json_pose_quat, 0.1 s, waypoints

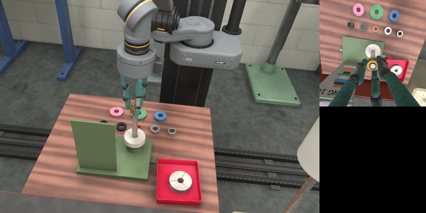R 526 -195 935, 0 0 -100, -78 63 0, 29. Base. Camera 1136 -118 1499, -74 0 -67, -7 99 8
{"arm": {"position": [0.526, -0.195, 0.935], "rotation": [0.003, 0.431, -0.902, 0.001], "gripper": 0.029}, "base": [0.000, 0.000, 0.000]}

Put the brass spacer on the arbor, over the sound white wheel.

{"arm": {"position": [0.527, -0.195, 0.867], "rotation": [-0.001, 0.432, -0.902, -0.004], "gripper": 0.023}}
